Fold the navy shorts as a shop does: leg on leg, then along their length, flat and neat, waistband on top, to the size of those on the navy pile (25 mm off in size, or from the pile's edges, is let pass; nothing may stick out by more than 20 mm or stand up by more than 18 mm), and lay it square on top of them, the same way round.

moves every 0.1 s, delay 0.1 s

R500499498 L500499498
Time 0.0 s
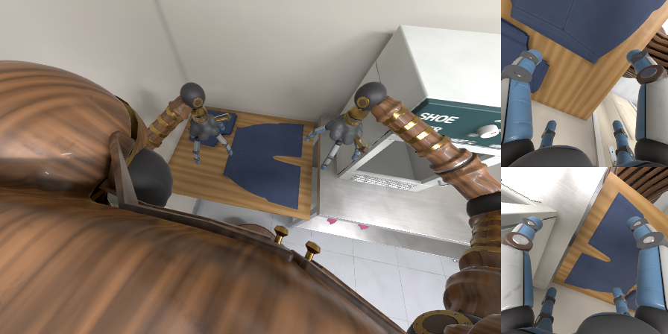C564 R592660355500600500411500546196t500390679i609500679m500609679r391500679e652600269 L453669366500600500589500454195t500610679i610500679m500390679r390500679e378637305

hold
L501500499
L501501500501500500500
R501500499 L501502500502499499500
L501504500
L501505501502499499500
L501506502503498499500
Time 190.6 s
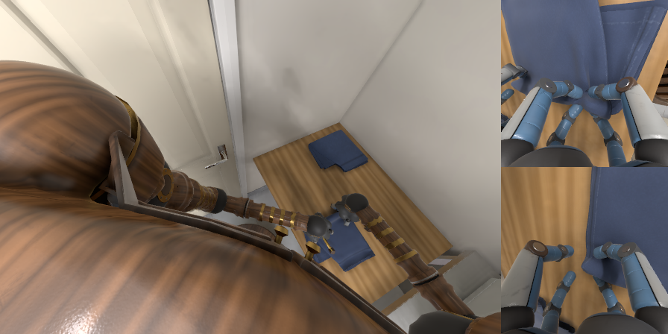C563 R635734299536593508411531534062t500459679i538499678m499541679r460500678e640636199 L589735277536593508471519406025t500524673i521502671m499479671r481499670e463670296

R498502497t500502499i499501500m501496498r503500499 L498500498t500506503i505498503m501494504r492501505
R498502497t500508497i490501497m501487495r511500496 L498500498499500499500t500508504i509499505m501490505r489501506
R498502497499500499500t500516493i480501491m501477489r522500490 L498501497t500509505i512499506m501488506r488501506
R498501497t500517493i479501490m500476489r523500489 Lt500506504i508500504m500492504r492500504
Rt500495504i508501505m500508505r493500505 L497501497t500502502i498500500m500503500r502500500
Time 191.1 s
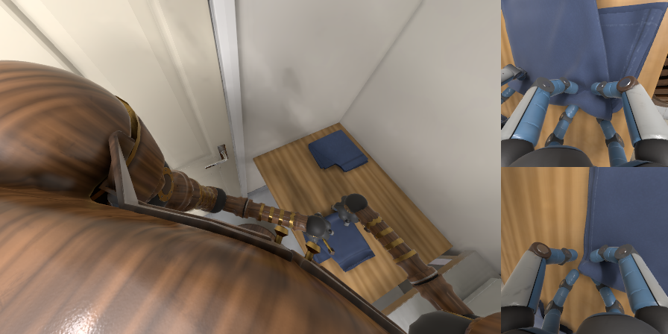C563 R634735297536593506412532534026t500475673i520499671m500520670r479500670e640637200 L589735276536593507471518406044t500530676i533500678m500466678r466500678e462670297

R499499498t500493506i512501508m500512508r488500508 L497501497t500496499i488500495m500513495r513500495
R498500497t500498502i502501503m501502503r497500503 L498502497t500490495i478500490m500523489r523500489
R498500497t500514494i482500492m501480491r520500491 L498502497t500485492i474500486m500527485r527500485
R498500497t500500501i505500503m500501502r498500502 L498501497t500485492i477499487m500523486r522500487
R499500497t500499501i503500502m500501501r498500502 Lt500487493i477498486m501522486r520500488
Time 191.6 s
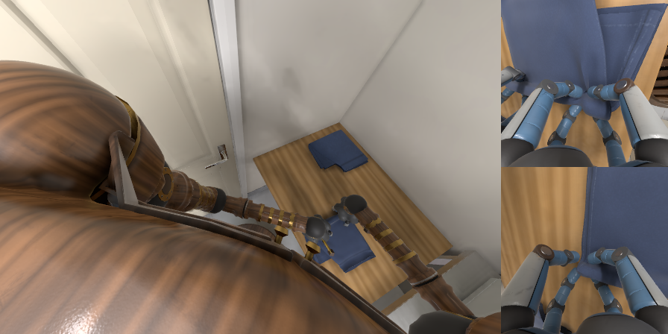C563 R634735296536593506412532534024t500476674i519499673m500520673r481500673e640637199 L588735275536593507471518406019t500520672i520502673m499481672r484499671e462670297

R499500498t500506498i492501497m500491496r506500497 L497500497t500486493i475497485m501525485r522501487
R498500498t500501502i502500503m500501502r499500502 L497500497i475497484m502525484r522501486
R499500497t500499503 L497501497t500487492i475497483m502526483r523502485
R499501497t500501500i497501500m501495499r503500500 L497501497t500486492i474496483m501527483r524502485
R499501497t500500501i503500503m501500501r498500502 L497501497m501527482
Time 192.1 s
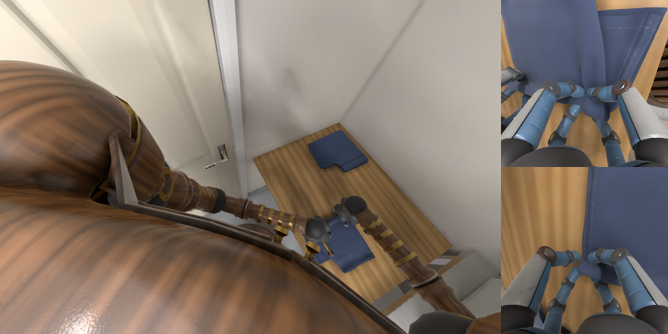C563 R633736295536593506412532534030t500475678i521500676m499524678r477500677e640636198 L588736273537593507471518406016t500518672i517504673m499482673r485498671e462670296

R499501497t500504498i498500499m501494497r505500498 L498502496
R499501497t500511495i487500493m501484491r515500492 L498502496t500485492i474496482m501528482r525502484
R499502497t500502501i501500503m501498501r501500502 L497502496t500485491m501529481
R500502497t500499503i508501504m502506503r497500504e497502498 L497502496i473496482r525502483
Rt500499503r491501504 L497502496t500485491m501530480r526503483
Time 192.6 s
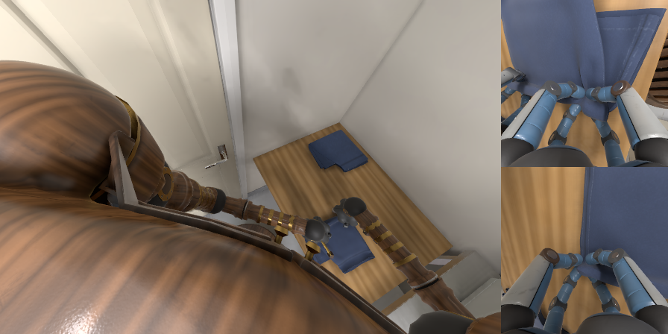C563 R633736294536593506412532534023t500479678i518499676m498522678r481500678e640637197 L588736272537593507471519406016t500517673i516504673m499481674r485497672e462670296

R500502497t500502499i499501500m502495498r504500498 L497503496r526503482
R499503497t500511493i485501493m502481491r518500490 L498503496
R499503497t500518488i475501486m502470483r529500482 L497503496i473496481m501531480
Rt500522485i469502478m502465475r533501476 L497504496t500485490
Rt500519487
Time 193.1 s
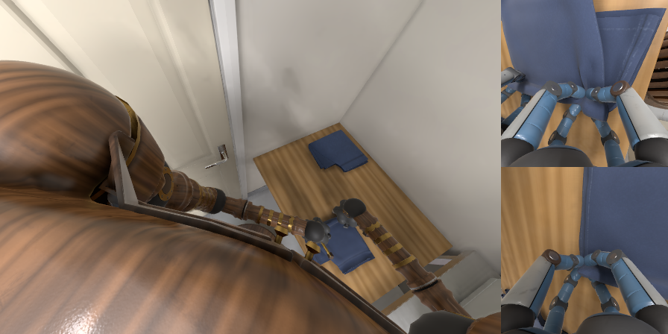C563 R633737293536593506412532534011t500486674i513497673m498516675r486500674e640637196 L588736272537593507472519406015t500516673i516504673m499481674r485497672e462670296

Ri473503480m502468477r530500478 Lm501531479
hold
R501502499
Ri475506482m502470478
R500501499
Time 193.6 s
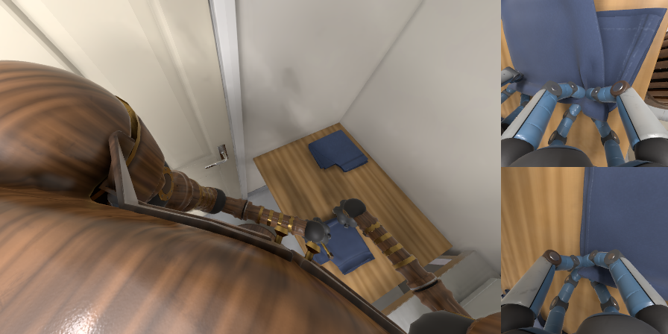C563 R633737293536593506412532534009t500487674i510494672m498515674r487500674e640637196 L588736272537593507472519406015t500516673i516504673m499481674r485497672e462670296

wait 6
R500498499 L498501496
R500496499 L498498496
R501494499501499500500 L498496496
R501492499 L498494497r527503482
R500491499 L498492498500500501500
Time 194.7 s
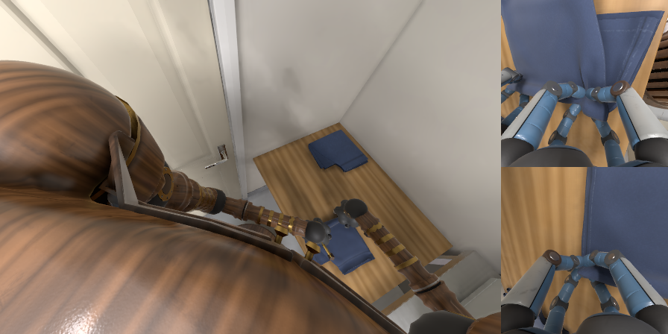C563 R633735293536593507411532533009t500487674i511495672m498515674r487500674e640636195 L587735271537593507471519406015t500516673i515505673m499482674r485497673e462670296

R500490499 L499491498t500484490
R501489499501500500500 L499490497501499500500
R501489499 L499488497
R502488498501500500500 L500487497501500500500m501531479
R502486498 L500487497
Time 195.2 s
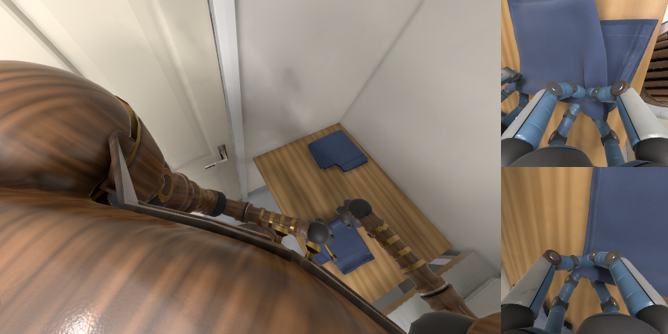C563 R634729292536593508411531534009t500487674i511495672m498515674r487500674e642633193 L588729270536593509472519406015t500517673i515505673m499482674r485497673e463671293

R503485498501500500500 L501486497501500501500
R503484499501500501500e502495493 L501484497i473495481
R503483499 L501484497501500500500e506501491
R504483498501500500500 L501483498502500500500e507500496
R504482499 L502482498e510499500
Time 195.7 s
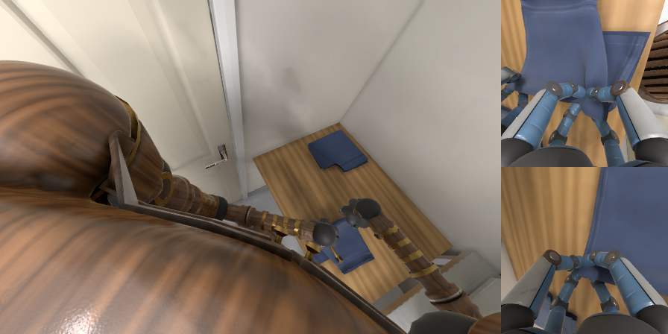C563 R635722291535593510411530534008t500487674i511495672m498515674r487500674e643630190 L589722270535593510472521406015t500517673i515505673m499482675r485498673e464671288

R504481499501500500500 L502482497501500500500
R504481500502500500500 L502482498r527502481
R504481500 L502480499501500501500
R504480501501500501500 L503480500
R505479502501500501500 L503480500501500500500
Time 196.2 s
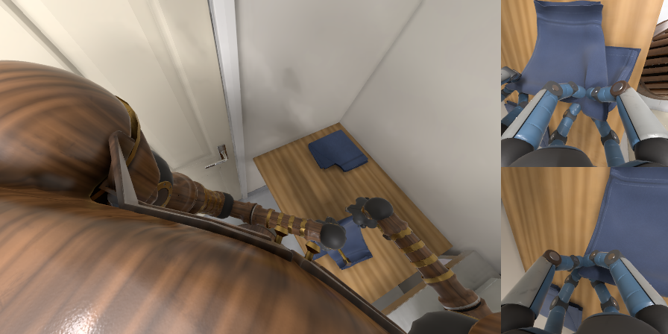C563 R638711291534593512410528535008t500487674i511495672m498515674r487500674e646625186 L592711269534593512472522407015t500517673i515505673m499482675r485497673e472669293

R505478503501499500500 L502479502501500500500
R505478505501499500500 L503478504501500500500
R505477507 L504478506501500501500e518491518
R506476509501500500500 L504477508e519490519
R507476510 L505476509501500500500e518491517
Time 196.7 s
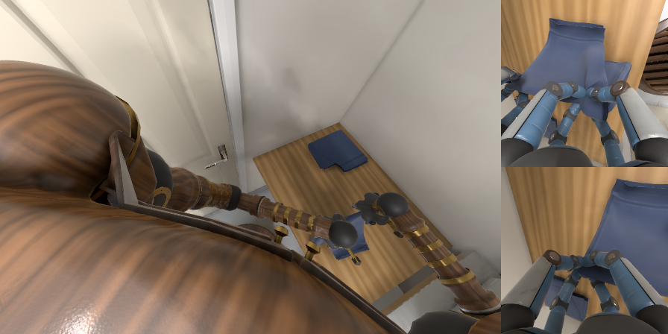C563 R641699294533593514410527534008t500487674i511495672m498515674r487500674e649620187 L595699272533593514472524407015t500517673i515505673m499482675r485497673e480666301

R507476511501500500500 L505477509501500500500e517491515
R507476512502499500500 L505477511e517490515
R507477513 L505477511501500501500
R507478513501500500500 L505479512
R508480513501500500500t500518488 L506481512
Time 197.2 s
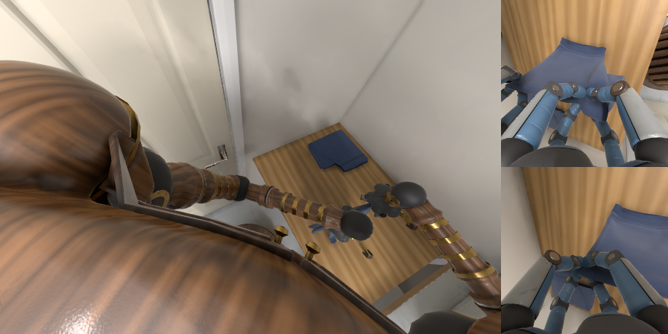C563 R644688300532593516410526534006t500487674i511496672m495513674r488501674e652617189 L598688278532593516472526408015t500516673i515506673m499482675r485497673e487662307

R508482513 L506483513501499500500
R508484513501500500500 L506485512
R508486513502499500500r530499478 L506487511
R507487512 L506488511
R508488512501499500500 L506489512501499500500
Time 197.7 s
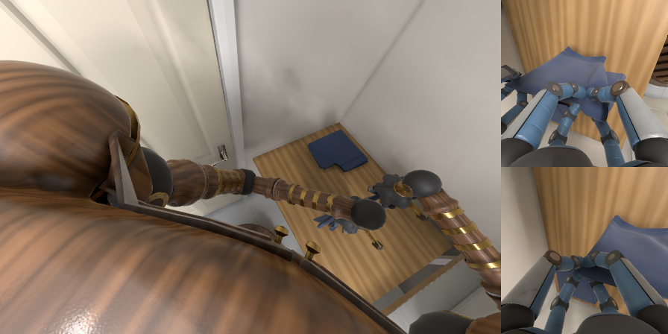C563 R649680307531593517409524534006t500488674i511496672m495514674r488501674e656613195 L603679285532593517472526408015t500516673i515506673m499482675r485497673e494657313

R508489513m505471478 L506490512
R508490514501499500500 L507491511r527503481e511490511
R507491514 L506492511500499501500
R507492513 L506493512
R507492513501499500500 L506493511501499500500
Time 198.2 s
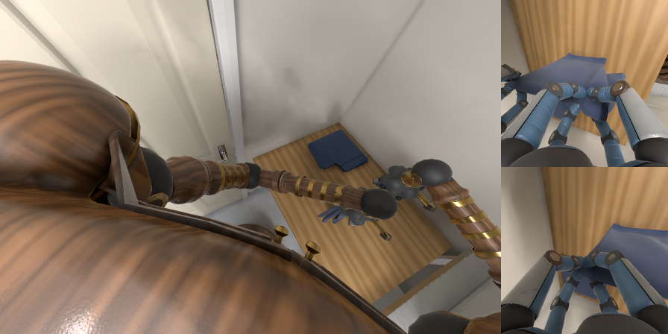C563 R653676314531593518408524533006t500488674i511496672m495514674r488501674e658611200 L607675291530594518474527407015t500516673i515506673m500482675r485497673e499653317

R507492513 L506494511
R507493512 L506494511
R507494512501499499500 L506495510500499500500
R507495512 L505496510
R506495511501499500500 L505497509
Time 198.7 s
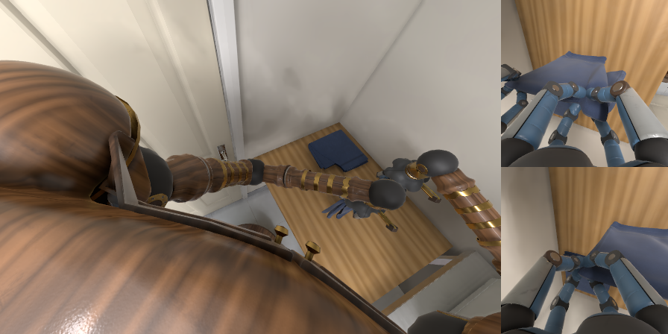C563 R657673321530593519408523531006t500488674i511496672m495514674r488501674e660609205 L612673297530593520475527407015t500516673i515506673m500482675r485497673e502649319

R506495511 L505497509
R505496510 L504497508500499500500
R504497508 L503498507
R502498505 Le502495505
L498499501
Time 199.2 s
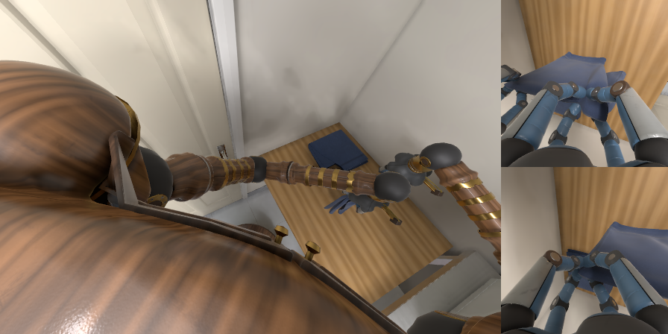C563 R660672326530593520408523531006t500488674i511496672m495514674r488501674e661608210 L615672302529594520476527407015t500516673i514506673m500482675r485497673e504647321

hold
hold
hold
R500498500
hold
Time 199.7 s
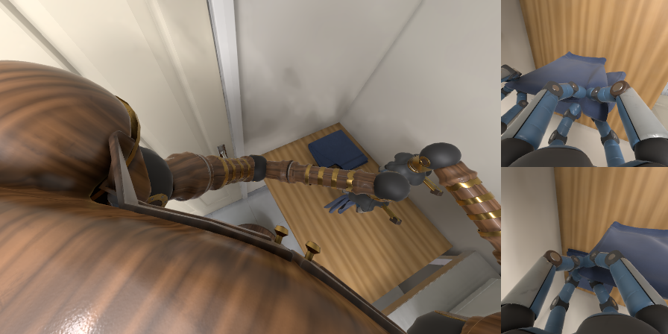C563 R660672326530593520408523531006t500488674i511496672m495514674r488501674e661608210 L615672302530593520476527407015t500516673i514506673m500482675r485497673e504647322

hold
hold
hold
hold
hold
